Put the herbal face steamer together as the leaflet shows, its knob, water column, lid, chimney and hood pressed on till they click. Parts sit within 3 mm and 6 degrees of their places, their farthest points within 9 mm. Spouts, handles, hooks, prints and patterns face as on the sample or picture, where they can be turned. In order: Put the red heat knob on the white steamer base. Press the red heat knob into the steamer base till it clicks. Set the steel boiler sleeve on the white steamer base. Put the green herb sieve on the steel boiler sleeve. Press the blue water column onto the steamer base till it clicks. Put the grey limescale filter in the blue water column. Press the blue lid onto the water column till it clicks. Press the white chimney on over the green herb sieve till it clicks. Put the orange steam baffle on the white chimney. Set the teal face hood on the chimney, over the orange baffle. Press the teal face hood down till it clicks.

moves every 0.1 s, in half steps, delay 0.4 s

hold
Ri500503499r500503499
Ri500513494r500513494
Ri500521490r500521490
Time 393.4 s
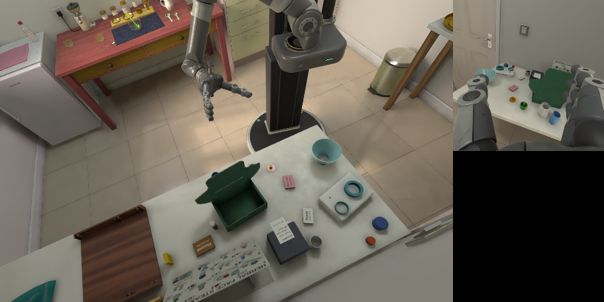C557 R472662410557507418420483443152t500408676i530590678m500590678r470590678e481573484

Ri500528482r500528482
Ri500521485r500521485
Ri500512490r500512490
hold
Ri500508494r500508494
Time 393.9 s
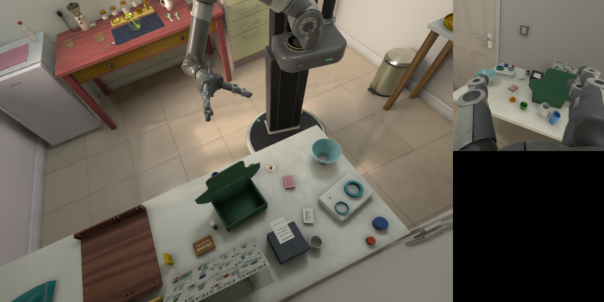C557 R472662410557507418420483443152t500408676i530611668m500590678r470611668e481573484

Rt500501500i500507494m500499500r500507494
R511500495505502502500t500509500m500491500
R528502485514502507500t500512500m500488500
R553504472525504513500t500511500m500489500
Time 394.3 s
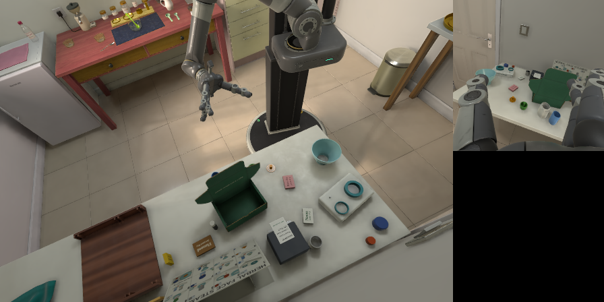C557 R472662410557507418420483443152t500407676i530618663m500590678r470618663e481573484

R574508460536506517500t500509499m500490499
R586510452541508519500t500508499m500489499
R590510446541508519500t500507500m500489500
R590512442540508519500t500507500m500488500
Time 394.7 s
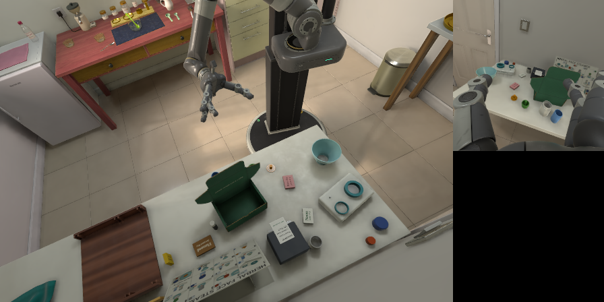C557 R478663406555518418420485443137t500418676i530625657m500579679r470625657e488566479

R587514441537508518500t500507500m500488500
R587516439533508516500t500507500m500488500
R584516438533508514500t500508500m500488500
R583518436530508513500t500508500m500488500
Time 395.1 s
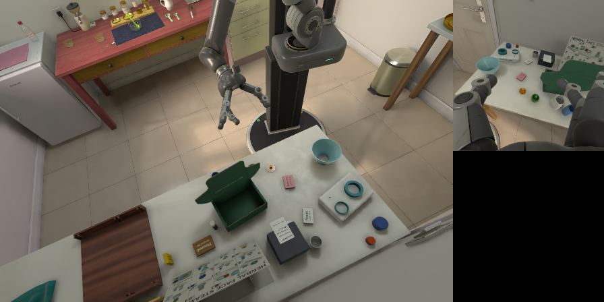C557 R495666396547545424418491444119t500425676i530625657m500568678r470625657e507553471

R580520433526508510500t500509500m500488500
R579522431524510509500t500509500m500488500
R578522430521510508500t500510500m500488500
R575522429517510508500t500510500m500488500
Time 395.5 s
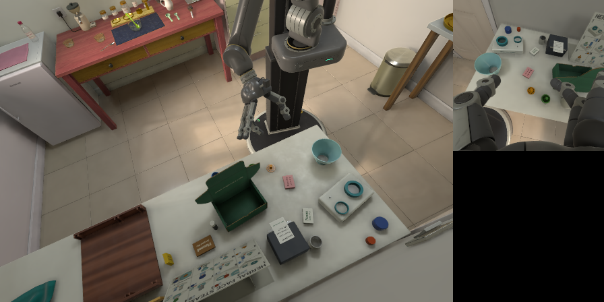C557 R516671381535570438415496448094t500434676i530625657m500552678r470625657e532544467

R574522427513512505500t500510500m500490500
R572524426512512503500t500510500m500495500
R569526425510512502500t500511500m500496500
R568526423507514501500t500512500m500498500
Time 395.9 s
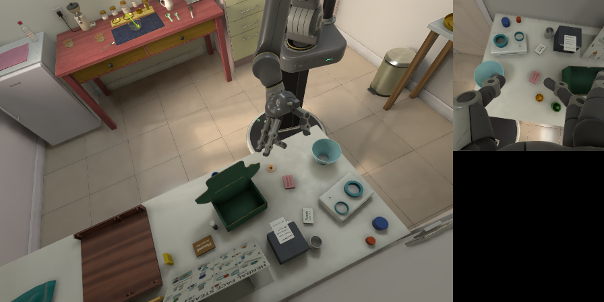C557 R531676368528580447412500453074t500443676i530625657m500540678r470625657e537544463

R566526422504516500500t500512499
R566526422503516501500t500504500m500499500
R566528422500516500500t500506498i500498501m500489497r500498501
R563528421500516500500t500504500i500500499m500501500r500500499
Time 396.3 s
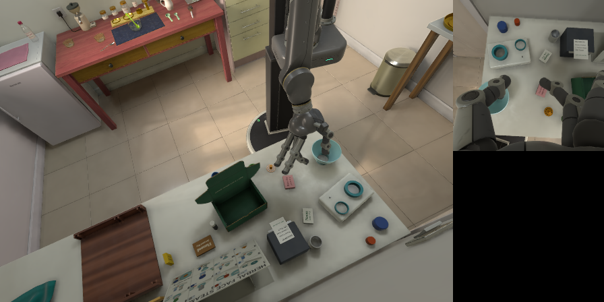C557 R547681351522585452408502461055t500454676i530625657m500532678r470625657e542548450

R561528422500514500500t500505500i500501499m500502500r500501499
R565528420500514500500t500501500i500502499m500503501
R563528421500516500500t500505499i500497503m500491498r500497503
R560534420500516500500t500501500i500499501m500501500r500499501
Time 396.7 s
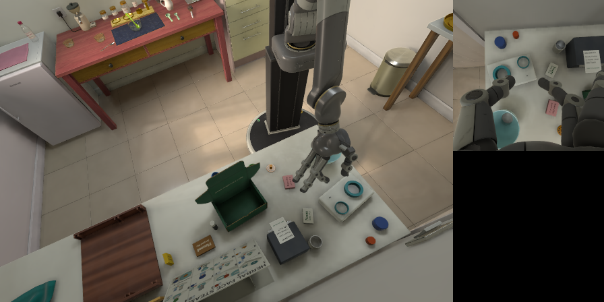C557 R561688334516586452404503472041t500462676i530623658m500527677r470623658e552555436

R555542422500514500500t500502501m500503501
R549552425498512501500t500500501i500505496
R542560428497512499500r500501499
R531570438499508498500i500502498m500501500
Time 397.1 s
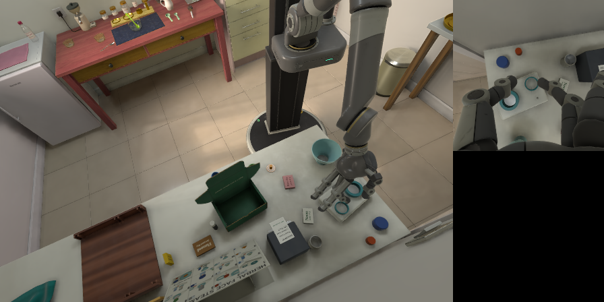C557 R577695314511587451401503484035t500467675i530621660m500525677r470623658e576570421

R520576447500506500500
R511568460
R502550475
R494528487
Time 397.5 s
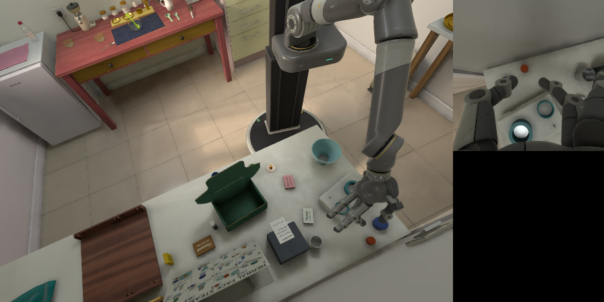C557 R587706300507587451400504491041t500466676i530625657m500531678r470624657e587584414

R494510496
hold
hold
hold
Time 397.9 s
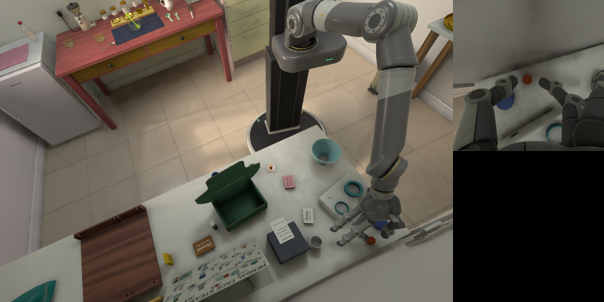C557 R590719292506587451400503493041t500466676i530624657m500531678r470624657e591600407

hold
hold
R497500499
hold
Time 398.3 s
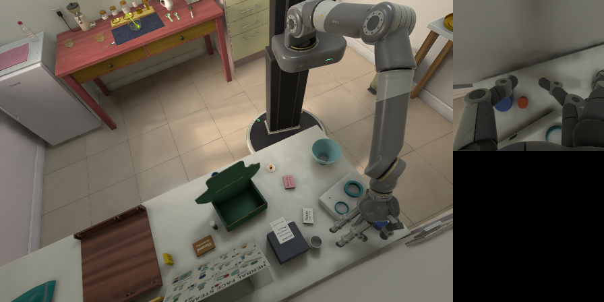C557 R590719292506587451400503493041t500466676i530624657m500531678r470624657e590601406

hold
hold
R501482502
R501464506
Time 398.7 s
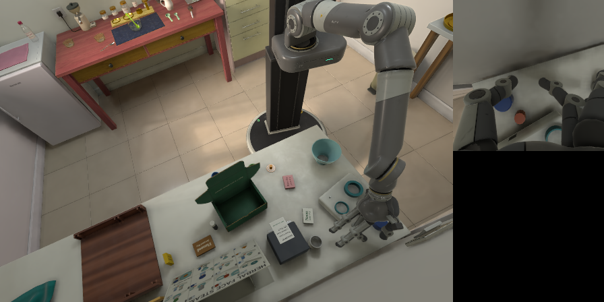C557 R589719292506587451400503493041t500466676i530624657m500531678r470624657e590601406

R500462524500498500500
R503472540502496499500
R504486542507488501500
R503496536512478503500
R502506530515472504500
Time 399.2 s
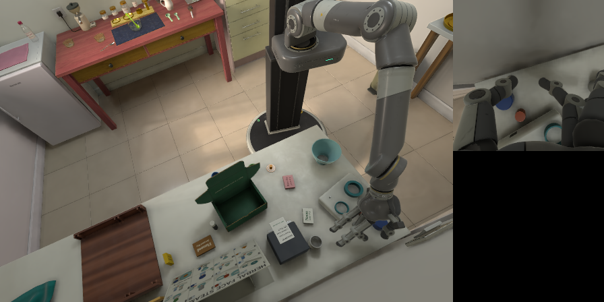C557 R589714293506587450400503493041t500466676i530624657m500531678r470624657e590596408

R502508528515468504500
R503508527516466506500
R505508526517468508500
R505512526515468509500
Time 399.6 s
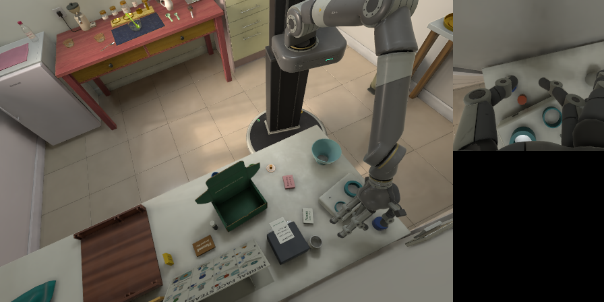C557 R590712302511589456402502481041t500466676i530624657m500531678r470624657e587590410

R503516527515468509500
R504520524514470507500
R505524520510474508500
R504530514508482507500
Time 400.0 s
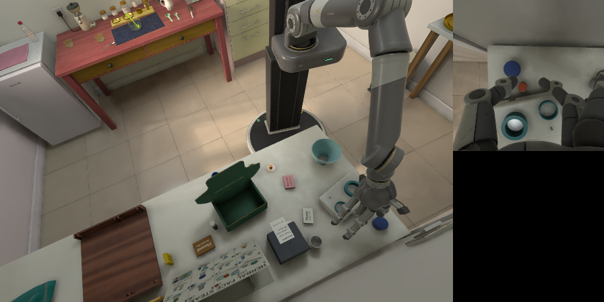C557 R591714307515594469408501461041t500466676i530624657m500531678r470624657e584590409

R504530509504490505500
R502518504
hold
hold
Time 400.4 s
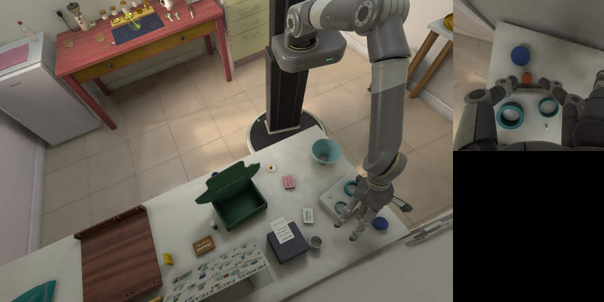C557 R592719313514597482420500439041t500466676i530624657m500531678r470624657e584595406

R500500500
hold
hold
R502500499
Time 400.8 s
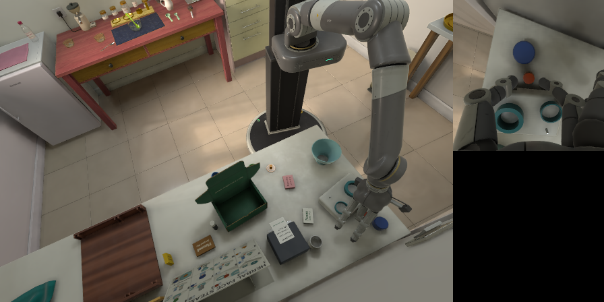C557 R592722314513598483422500437041t500466676i530624657m500531678r470624657e584597405

hold
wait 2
R498516501
R498532501502500499500t500505500m500496500
R497536499t500513500m500488500
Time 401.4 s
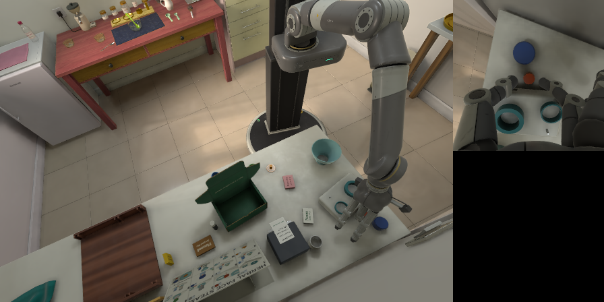C557 R592723314513598483422500437041t500466676i530624657m500531678r470624657e584597405

R497528499m500488500
Rt500503499i500499500m500496499r500499501
R500504500t500505498i500495504m500492497r500495504
Rt500508497i500493506m500486495r500493506
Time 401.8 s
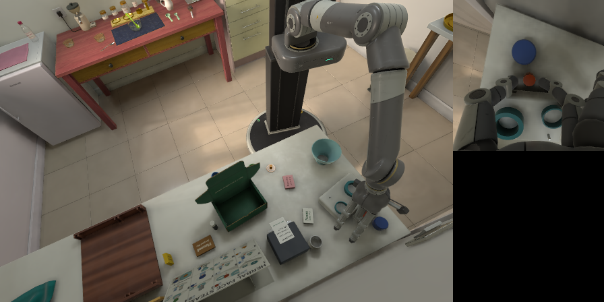C557 R592728314513598484422501437034t500470676i530624657m500527678r470624657e584601404

Rt500510497i500492506m500486495r500492506
Ri500492506m500487496r500492506
Rt500510497i500492506r500492506
R498500501i500492505r500492505
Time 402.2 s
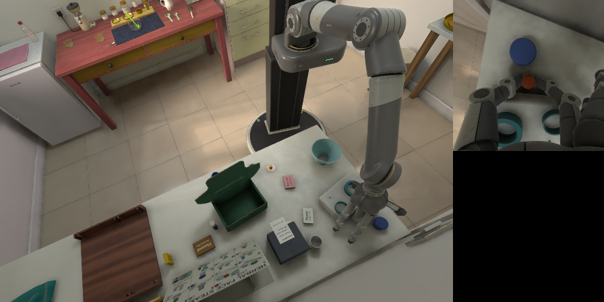C557 R592729314513598484422501437024t500475676i530622659m500522677r470622659e584602403

R498484501i500492505r500492505
R496462502i500492505r500492505
R488436508500504500500i500492505r500492505
R472422517500508500500i500492505r500492505
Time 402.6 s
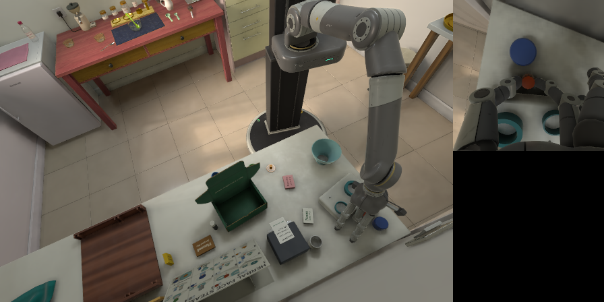C557 R592729314513598484422500437022t500476676i530611667m500521677r470612667e584602403

R453424528500512500500i500492504r500491504
R437434535500516500500
R424456541500518500500i500496502m500486495r500494502
R418482546502520499500
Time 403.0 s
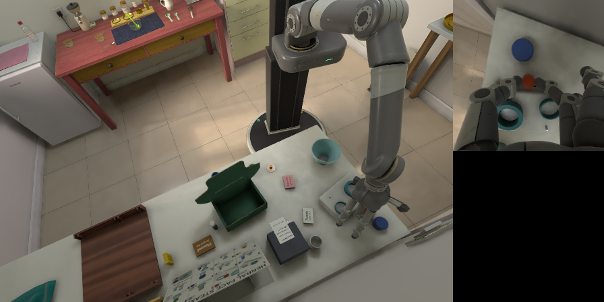C557 R590719315513598484421500439022t500476676i530603672m500522678r470604672e583596406

R423512544503520501500
R435532536503518501500
R460538523
R483532510500504500500
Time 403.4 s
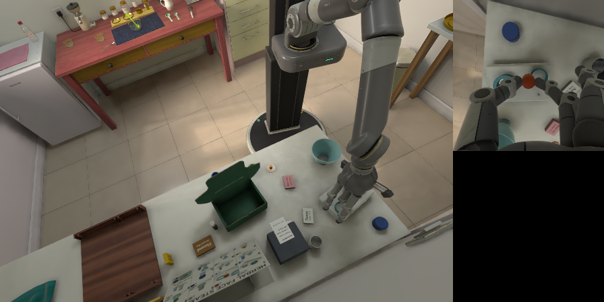C557 R573707325511598481413500451022t500476676i530596676m500522678r470595675e577578414

R495518502
R500506500
hold
hold
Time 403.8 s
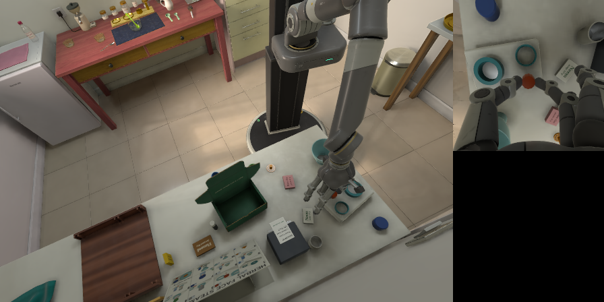C557 R563714330509598481409501459022t500476676i530596676m500522678r470595676e573579413

hold
R500502500
R499506498
R499508498
R500508500
R501510502
